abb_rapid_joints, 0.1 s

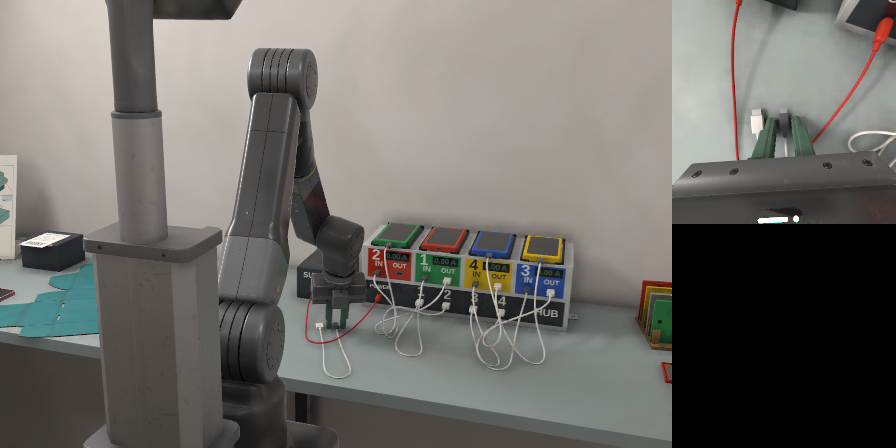R joints -4 39 101 19 22 -37, 543 -1 15, 31 15 -94, 41 -91 -1, 19. Torso joints 451. Base. Camera -848 -440 641, 92 29 -27, 31 -95 1
MoveAbsJ [-3.9,39.1,100.8,19.1,22.4,-36.9], vmax, fine, tool0;
g_MoveTo 19.4;
Set_torso [451.5];
Set_base [0.0,0.0,0.0];

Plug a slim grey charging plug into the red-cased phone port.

MoveAbsJ [-3.8,39.2,100.7,19.1,22.5,-37.0], vmax, fine, tool0;
g_MoveTo 0.4;
Set_base [0.2,0.0,0.0];
